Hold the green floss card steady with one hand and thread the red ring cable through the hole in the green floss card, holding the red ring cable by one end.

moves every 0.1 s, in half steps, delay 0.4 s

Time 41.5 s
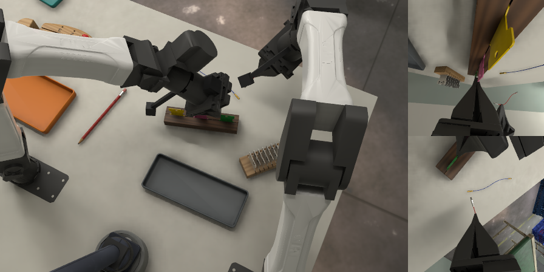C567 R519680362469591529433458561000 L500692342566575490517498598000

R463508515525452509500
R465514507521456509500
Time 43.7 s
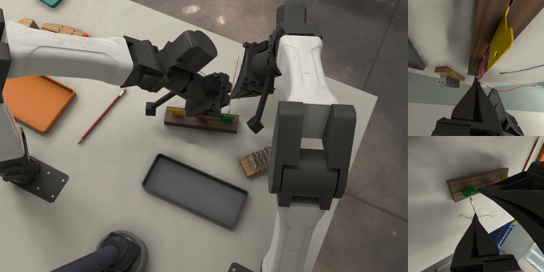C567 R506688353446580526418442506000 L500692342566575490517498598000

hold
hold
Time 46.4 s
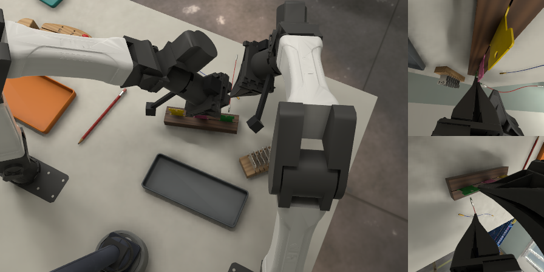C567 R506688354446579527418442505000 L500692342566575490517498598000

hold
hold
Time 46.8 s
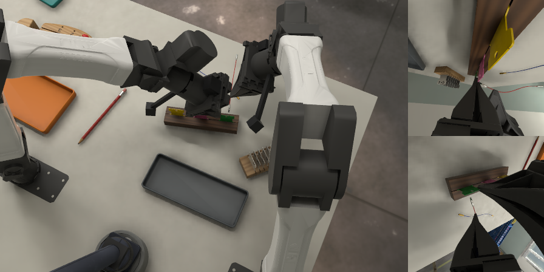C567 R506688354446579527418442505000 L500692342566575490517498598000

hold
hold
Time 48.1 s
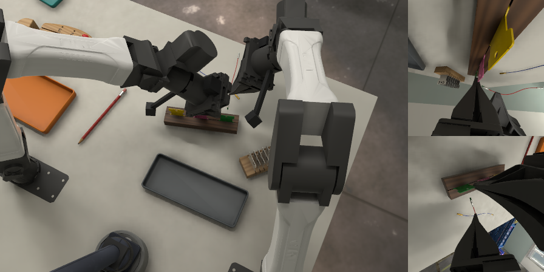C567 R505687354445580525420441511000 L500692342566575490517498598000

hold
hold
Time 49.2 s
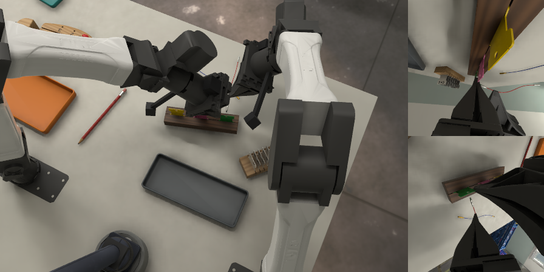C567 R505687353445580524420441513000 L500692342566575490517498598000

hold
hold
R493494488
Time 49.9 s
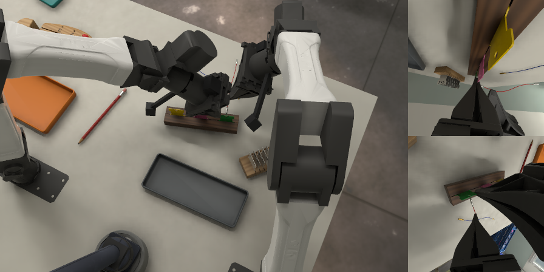C567 R504688352444580521420442510000 L500692342566575490517498598000

R493496488499494498500
R492496484499490498500
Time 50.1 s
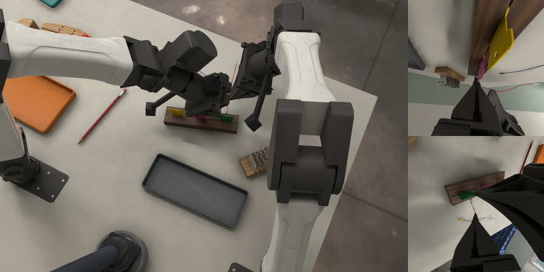C567 R504688352444580521419442510000 L500692342566575490517498598000

R491496482499488498500
R491498482499488498500
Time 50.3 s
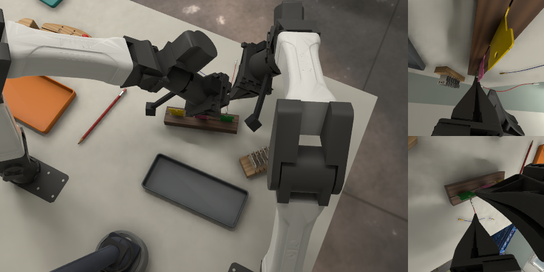C567 R504688351444580521419442510000 L500692342566575490517498598000

hold
R493496488
hold
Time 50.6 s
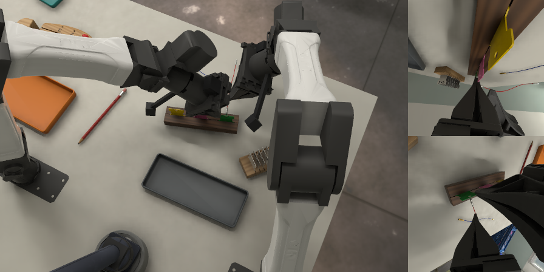C567 R504688351444581520419442509000 L500692342566575490517498598000

hold
hold
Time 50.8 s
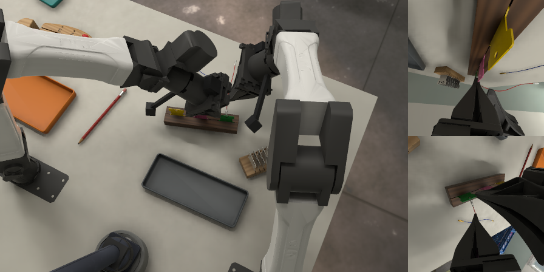C567 R504688350444581519419442508000 L500692342566575490517498598000

hold
R493496488499492498500
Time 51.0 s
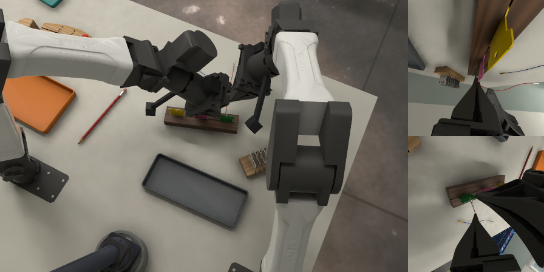C567 R503688350444581519419442507000 L500692342566575490517498598000

R492496484499490498500
R491498482499488498500
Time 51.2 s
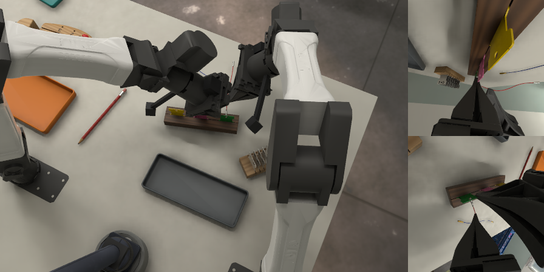C567 R503688350444581519419442507000 L500692342566575490517498598000

R491498482501486497500
hold
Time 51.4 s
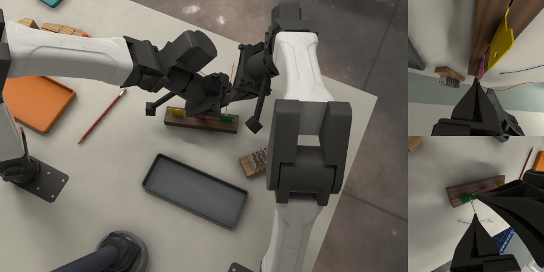C567 R503688350444581519419442507000 L500692342566575490517498598000

hold
hold
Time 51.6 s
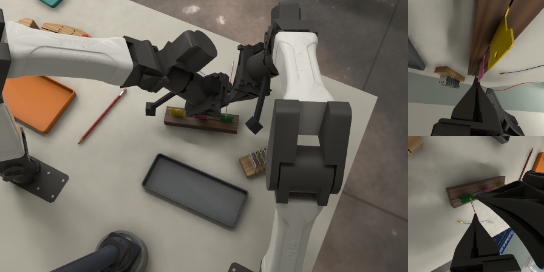C567 R503688350444581518418442505000 L500692342566575490517498598000

hold
R497496490
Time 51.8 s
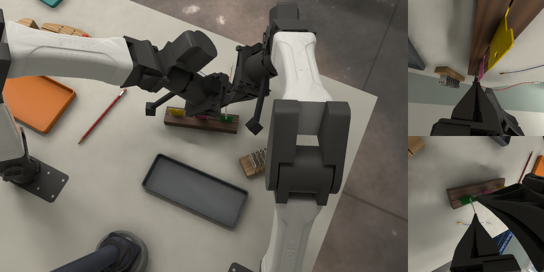C567 R503688349444581517418443503000 L500692342566575490517498598000

hold
hold
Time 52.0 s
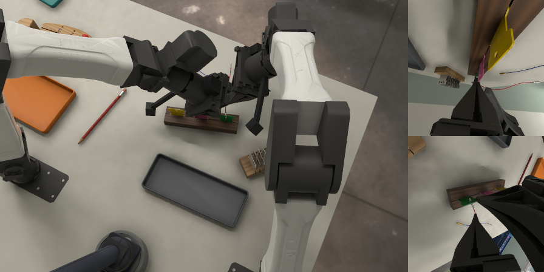C567 R503688349444581517418443502000 L500692342566575490517498598000

hold
hold
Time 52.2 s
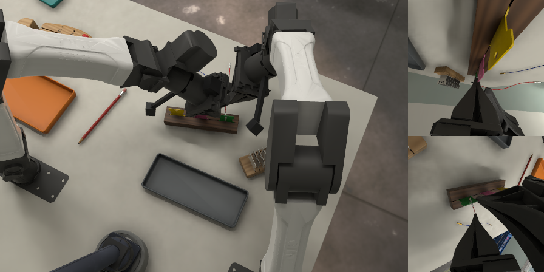C567 R503688349444581517418443502000 L500692342566575490517498598000

hold
hold
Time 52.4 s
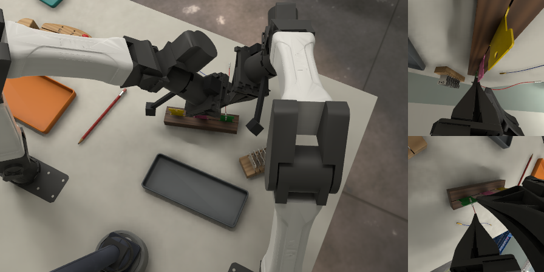C567 R503688349444581517418443502000 L500692342566575490517498598000

hold
hold
hold
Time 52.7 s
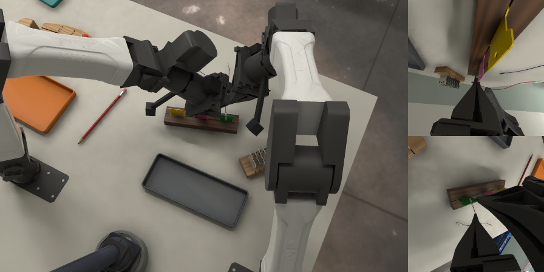C567 R503688349444581517418443501000 L500692342566575490517498598000

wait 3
R502504495487508505500
R508510498475516509500
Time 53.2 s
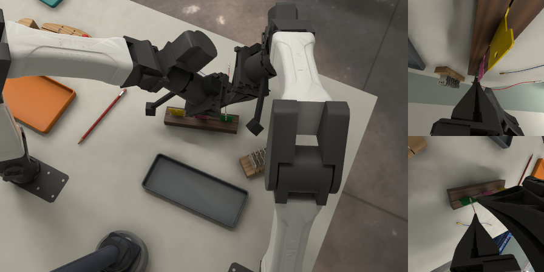C567 R503688349444581516418443501000 L500692342566575490517498598000

R510514497467524511500
R509518500461528512500
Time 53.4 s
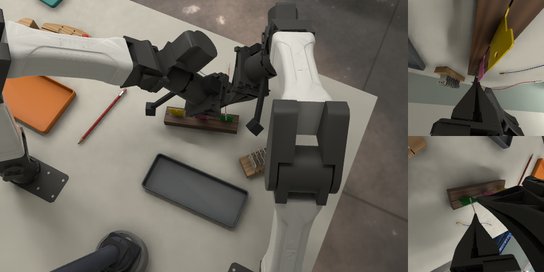C567 R503688349444581516418443501000 L500692342566575490517498598000

R509518495459530513500
R505514493457528514500
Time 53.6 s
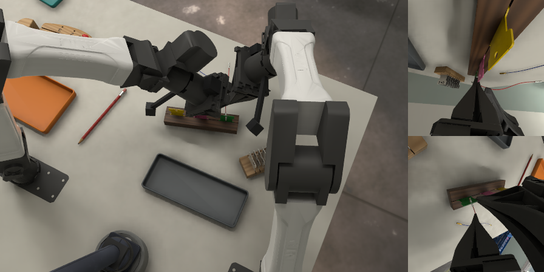C567 R503688348444581516418443504000 L500692342566575490517498598000

R501508493464526513500
R498506492468522512500
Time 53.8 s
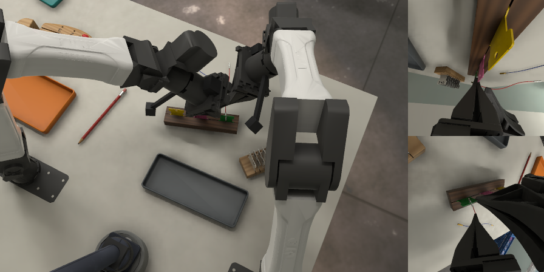C567 R504689349443581514420442511000 L500692342566575490517498598000

R498504492
R497502495481512508500
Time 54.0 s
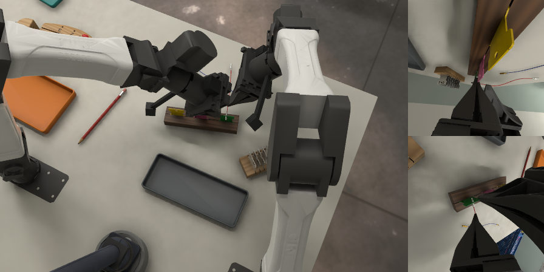C567 R505691349443581511422442521000 L500692342566575490517498598000

hold
hold
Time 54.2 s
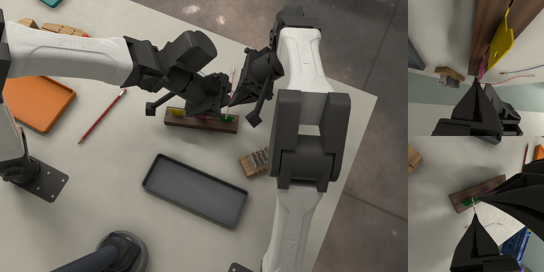C567 R505691348442581508424442529000 L500692342566575490517498598000

hold
hold
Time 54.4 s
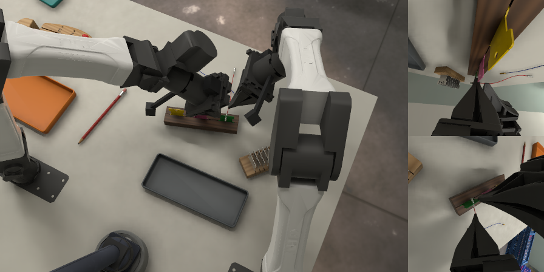C567 R505691348441580507425442533000 L500692342566575490517498598000

hold
hold
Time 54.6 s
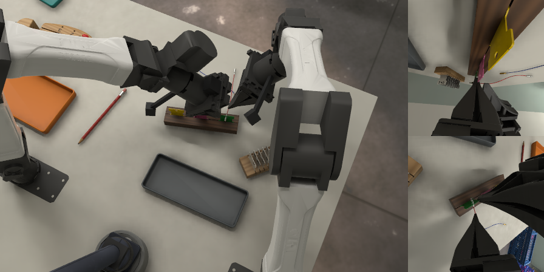C567 R505691348441580506426442534000 L500692342566575490517498598000

hold
hold
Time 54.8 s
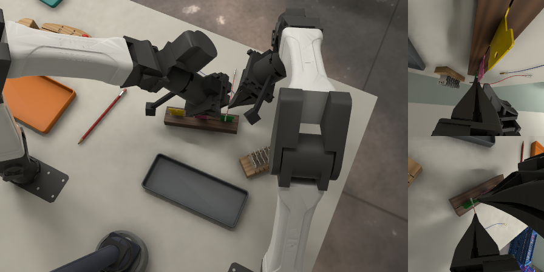C567 R505691348441580506426443534000 L500692342566575490517498598000

hold
hold
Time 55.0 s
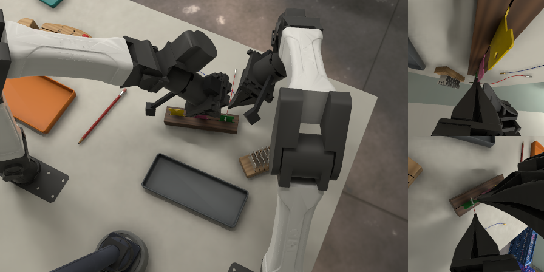C567 R505691348441580506426443535000 L500692342566575490517498598000

hold
hold
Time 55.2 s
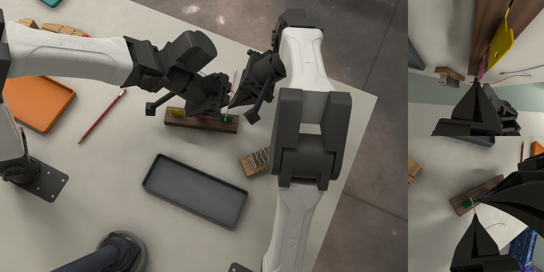C567 R505691348441580506426443535000 L500692342566575490517498598000

hold
hold
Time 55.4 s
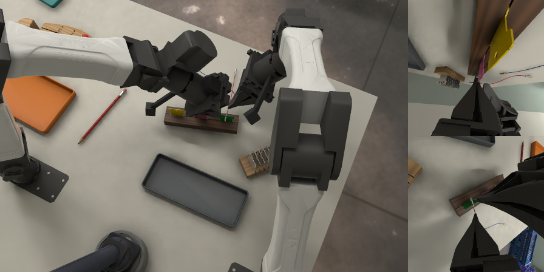C567 R505691348441580506426443535000 L500692342566575490517498598000

hold
R493500490495496503500
